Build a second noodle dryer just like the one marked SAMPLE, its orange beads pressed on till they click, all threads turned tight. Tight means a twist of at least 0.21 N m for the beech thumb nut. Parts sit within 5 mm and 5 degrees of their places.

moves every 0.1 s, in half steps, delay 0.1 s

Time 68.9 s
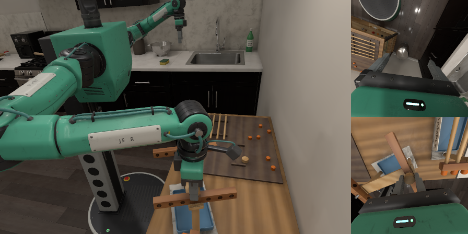C530 R503612344499600499485499401029e413551329 L504567610500600500508500600110e431553653

R499498501501596499500
R499498501501618499500
R497498500503622500500
R497498500503624500500
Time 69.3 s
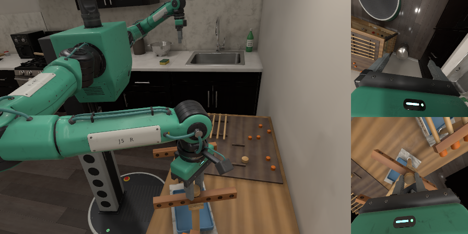C530 R503612344499600500427500431029e412551329 L504567610500600500508500600110e431553653

R497498500501624499500
R497498500501624499500
R497498500501622499500
R497498500501622499500
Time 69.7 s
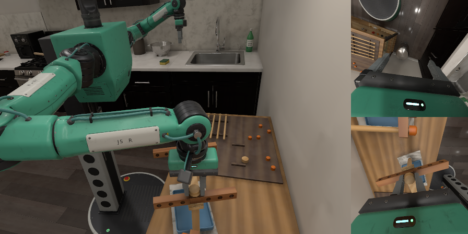C530 R503612344500600501403500525029e412551329 L504567610500600500508500600110e431553653

R496498502501624499500
R496498502501624499500
R496498502503624500500
R496498502503622500500
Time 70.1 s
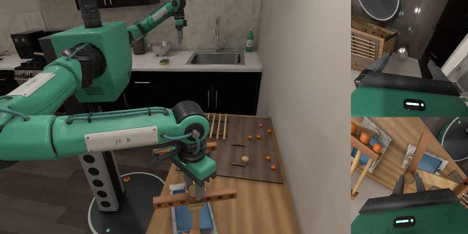C530 R503612344502600500459500591029e411551329 L504567610500600500508500600110e431553653

R496498502501622501500
R495498503501622501500
R496498504503624500500
R496498504503624500500
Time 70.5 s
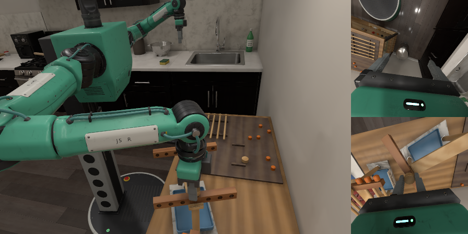C530 R503612344501600499545500589029e411551329 L504567610500600500508500600110e431553653

R496498504503624500500
R496498504501624499500e504502498
R497498503501622499500
R497498503503622500500
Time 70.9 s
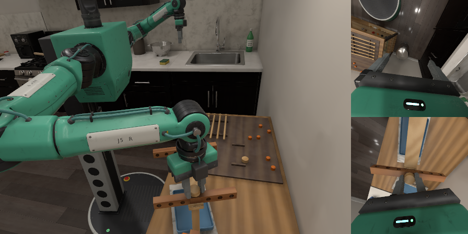C530 R503612344500600498598500520029e412551329 L504567610500600500508500600110e431553653

R497500503504622498500
R497500503501624499500
R497500503501616499500
R497498503500574500500
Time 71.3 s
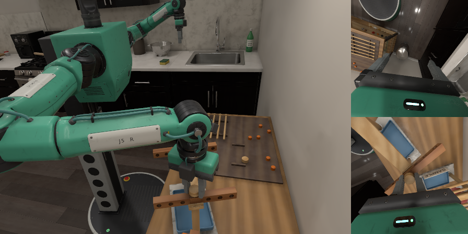C530 R503612344500600499578500437029e412551329 L504567610500600500508500600110e431553653

hold
R497498503500504500500
hold
R497498503500500500510
R497498503500498500509
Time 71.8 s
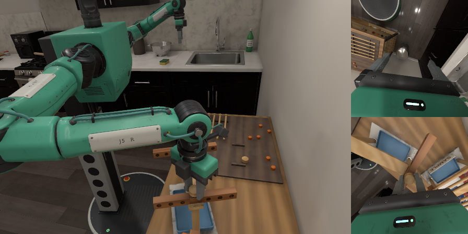C530 R503612344499600499569499428029e412552329 L504567610500600500508500600110e431553653

hold
hold
R500500500500492500500
R499500501500450500500
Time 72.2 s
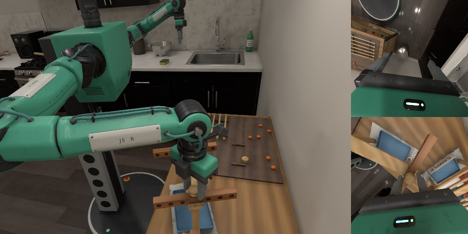C530 R503612344499600499570500429038e412552329 L504567610500600500508500600110e431553653

R497498500500406500500
R497498500499382499500
R497498500499376499500
R496498502500376500500
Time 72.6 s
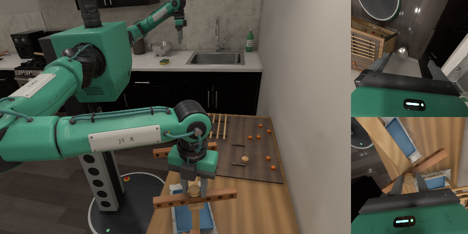C530 R503612344501600498599499488038e412551329 L504567610500600500508500600110e431553653

R496498499499378501500
R497498500499378501500
R497498500497378500500
R497498500500376500500
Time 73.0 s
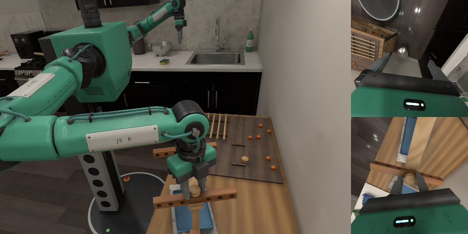C530 R503612344501600499572500570038e411551329 L504567610500600500508500600110e431553653

R497498497500376500500
R499498499497378500500
R499498499497378500500
R497500500499376501500
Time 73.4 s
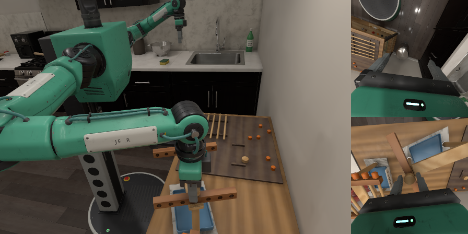C530 R503612344502600500490500599038e411551329 L504567610500600500508500600110e431553653

R497500500500376500500
R499498501500376500500
R499498499499378499500
R500498500497378500500
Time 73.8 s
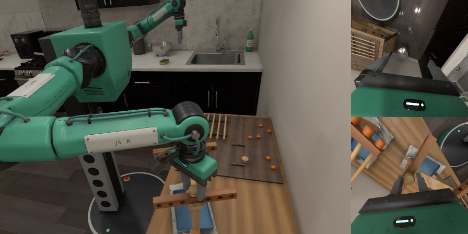C530 R503612344501600501416500554038e411552329 L504567610500600500508500600110e431553653

R499498499497378500500
R499498501499376501500
R499498501500378500500
R500498500499378499500
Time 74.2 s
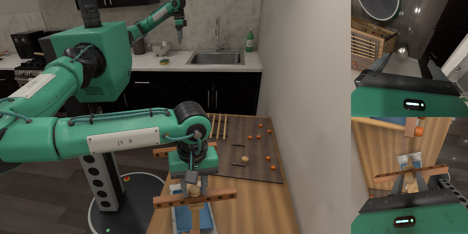C530 R503612344499600501405499468038e412552329 L504567610500600500508500600110e431553653

R499498499499376499500
R499500501500376500500e506496500 Le501496501
R499500501499386501462
R499498501499428499500
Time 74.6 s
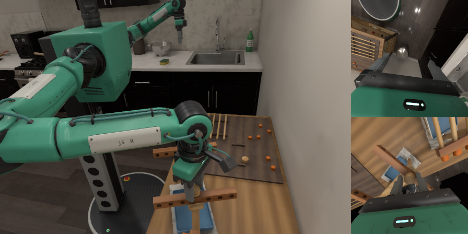C530 R503613344499600500456500410038e413552329 L504567610500600500508500600110e431553653

R497500503500472500500
R496500502500494500500
R496500502500508500500
R496500502500550500500
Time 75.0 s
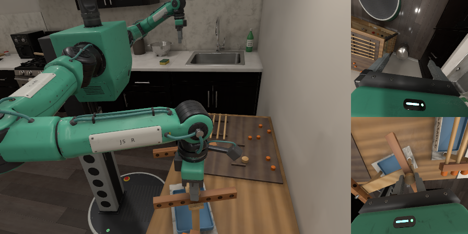C530 R504612344499600500487499401029e413552329 L504567610500600500508500600110e431553653

R496500502501596499500
R496500502501620499500
R496500502503626500500
R496500502503626500500
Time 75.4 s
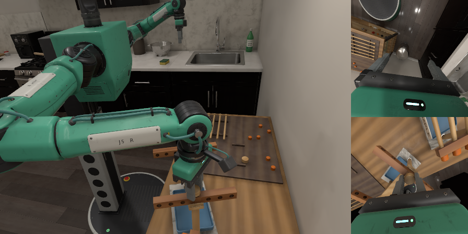C530 R504612343500600500436500423029e412551329 L504567610500600500508500600110e431553653

R496500502503626500500
R496500502503624500500
R496500502503626500500
R496500502501626499500
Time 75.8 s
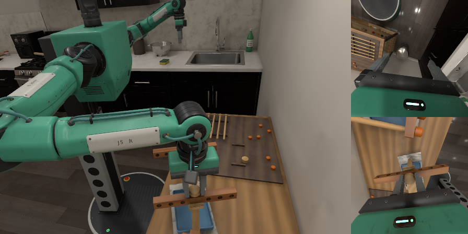C530 R503612343500600501400500502029e412551329 L504567610500600500508500600110e431553653

R496500502501624499500
R496500502503622500500
R496500502503624500500
R497500503503624500500
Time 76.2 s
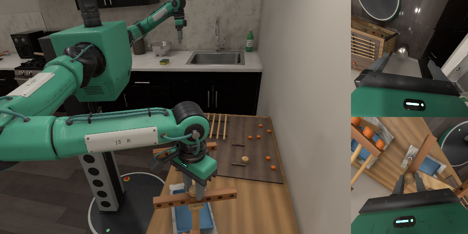C530 R503612343501600500449500586029e411551329 L504567610500600500508500600110e431553653

R497500503501622501500
R497500503503622500500
R497500503503624500500
R497500503503624500500
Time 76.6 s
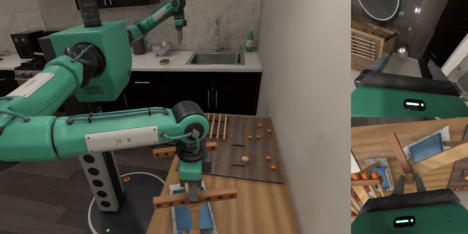C530 R503612344502600499524500597029e411551329 L504567610500600500508500600110e431553653

R497498503503624500500
R497498503501622499500
R497498503501624499500
R497498503501622499500
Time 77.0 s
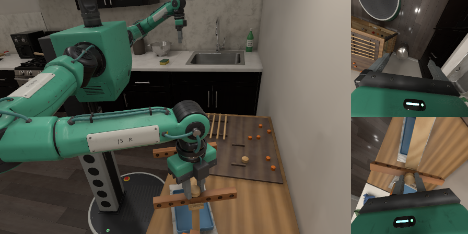C530 R503613344500600498595500531029e412552329 L504567610500600500508500600110e431553653

R499498501503624497500
R499498501503622497500
R499498501501614499500
R499498501501574499500
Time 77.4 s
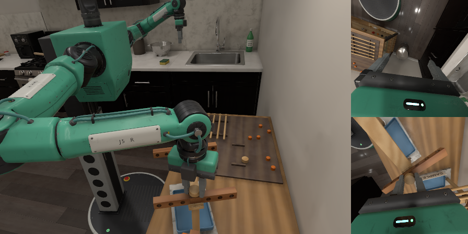C530 R504613344500600498584499446029e412553329 L504567610500600500508500600110e431553653

R497498503500530500500
Re501494499
R496498502500500500500
hold
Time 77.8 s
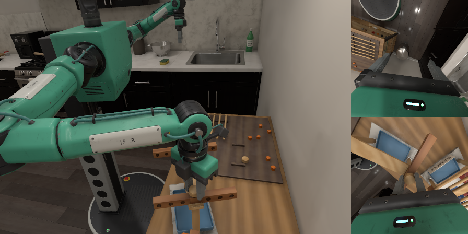C530 R504613344499600498570499428029e413552329 L504567610500600500508500600110e431553653

hold
R497498503500500500510
R497498503500500500509
hold
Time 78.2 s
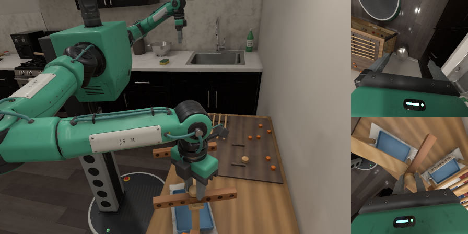C530 R504613344499600499569500428037e413552329 L504567610500600500508500600110e431553653

hold
R499500499500490500500
R499500499500450500500
R497498500500404500500
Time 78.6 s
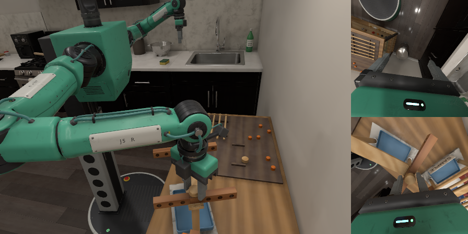C530 R503613344499600498574500433038e413552329 L504567610500600500508500600110e431553653

R496498502499382499500
R496498502499378499500
R497498500500376500500
R499498499499376501500
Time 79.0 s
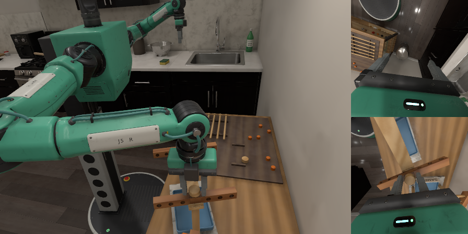C530 R503613344501600498599499511038e411552329 L503567610500600500508500600110e431553653

R499498499497378500500
R497498500497376500500
R496498499499376501500
R496498499499378501500
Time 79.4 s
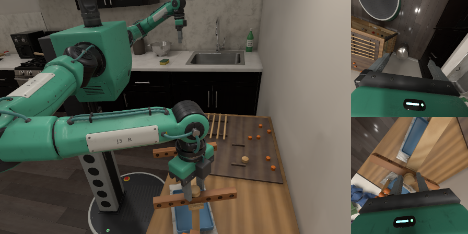C530 R503613344502600499563500578038e411551329 L504567610500600500508500600110e431553653

R497498500500378500500
R499498499500376500500
R499498499499378499500
R499498499497378500500
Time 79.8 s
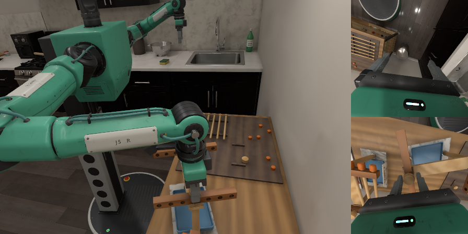C530 R503613344501600500478500598038e411551329 L504567610500600500508500600110e431553653

R497498500497376500500
R499500501499376501500
R499500499499378501500
R499498499499378499500
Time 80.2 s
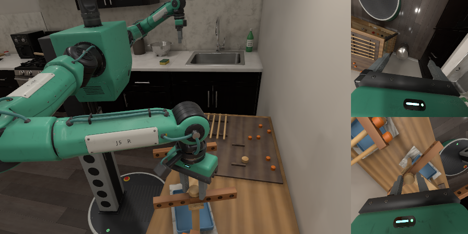C530 R503613344500600501410500544038e411552329 L504567610500600500508500600110e431553653

R500498500499376499500
R499498501500376500500
R499498501499376501500
R499498501497378500500
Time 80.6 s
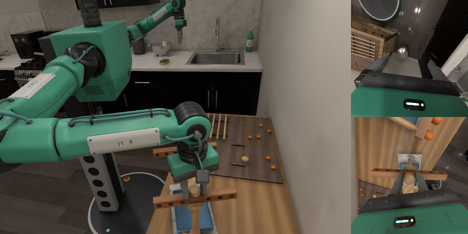C530 R503613344499600501410500457038e412553329 L503567610500600500508500600110e431553653

R499500501499378499500
R499498501500384500462e503496497
R497498500500426500500
hold
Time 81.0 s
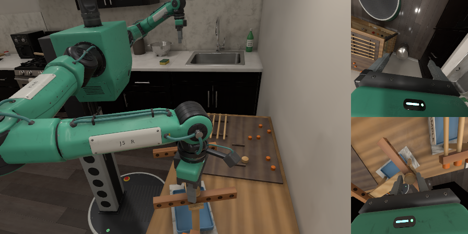C530 R504613344499600500482499402029e413552329 L504567610500600500508500600110e431553653

R499498501500496500500
R499498501500508500500
R497498500500550500500
R497498500500596500500
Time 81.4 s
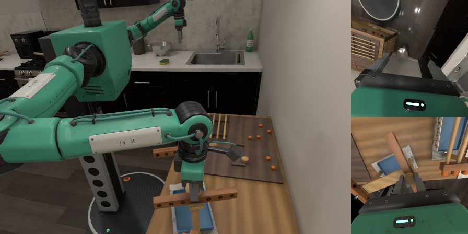C530 R504613344499600500485499401029e413552329 L504567610500600500508500600110e431553653

R497498500501618499500
R497498500501622499500
R497498500501624499500
R497498500501624499500
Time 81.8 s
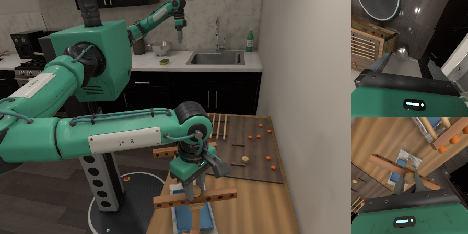C530 R504613344499600500414500449029e412552329 L504567610500600500508500600110e431553653

R496498499501622499500
R494498500501622499500
R494498500501624499500
R494498500501624499500
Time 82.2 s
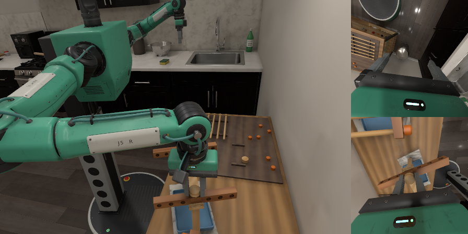C530 R504613344500600500406500535029e411552329 L504567610500600500508500600110e431553653

R494498500503624500500
R494498500503624500500
R494498500501622501500
R495498503501622501500
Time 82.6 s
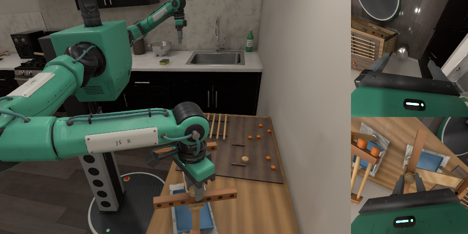C530 R504613344502600500459500591029e411551329 L504567610500600500508500600110e431553653

R495498503503622500500
R495498503503624500500
R495498503503624500500
R495498503503622500500
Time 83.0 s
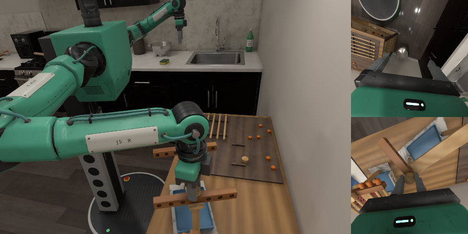C530 R503613344501600499555500583029e411552329 L504567610500600500508500600110e431553653

R495498503503624500500
R496498504503624500500
R497498503501624499500
R497498503501622499500
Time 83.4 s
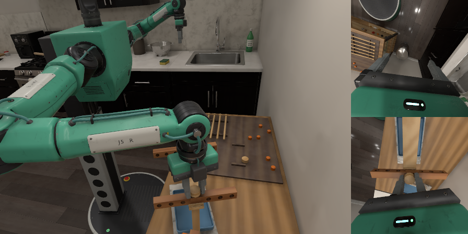C530 R504613344500600498600500509029e412553329 L504567610500600500508500600110e431553653

R497498503501624499500e504498498
R497498503501614499500
R497498503501574499500
hold
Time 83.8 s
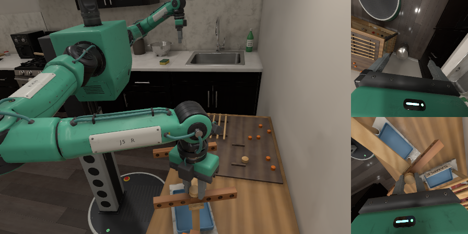C530 R504613344499600498574499432029e412552329 L504567610500600500508500600110e431553653

hold
R497498503500500500500
hold
hold
R497498503500498500510
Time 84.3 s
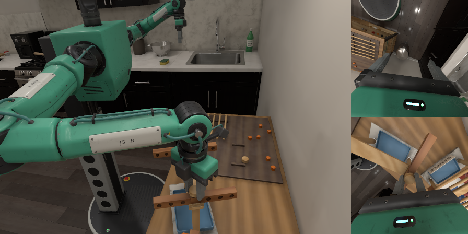C530 R504613344499600499569499428029e412552329 L504567610500600500508500600110e431553653

hold
hold
hold
R497500500500492500500
